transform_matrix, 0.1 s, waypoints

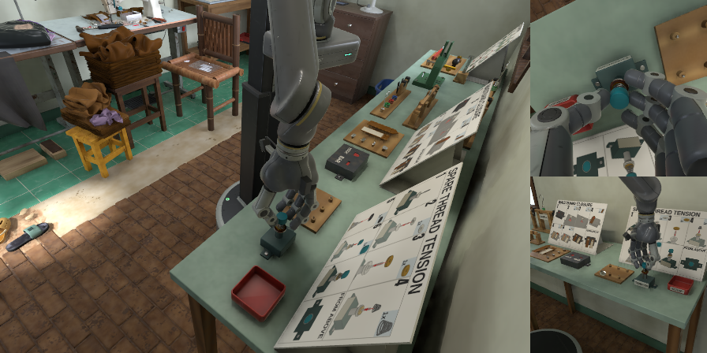R 493 -418 101, 1 0 -100, 12 99 0, 21, tips 0 -22 175, 30 15 177, 0 22 178, -30 15 177. Camera 825 -748 603, -59 48 -65, 58 81 8
matrix: -0.993 0.118 0.006 0.493 0.118 0.993 -0.003 -0.418 -0.006 -0.002 -1.000 0.101; gripper: 0.021; thumb: 0.000 -0.022 0.175; index: 0.030 0.015 0.177; middle: 0.000 0.022 0.178; ring: -0.030 0.015 0.177

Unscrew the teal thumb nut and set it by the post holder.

matrix: -0.999 0.048 -0.005 0.494 0.048 0.999 0.004 -0.416 0.005 0.003 -1.000 0.101; thumb: 0.000 -0.023 0.175; index: 0.030 0.016 0.177; middle: 0.000 0.023 0.178; ring: -0.030 0.016 0.177
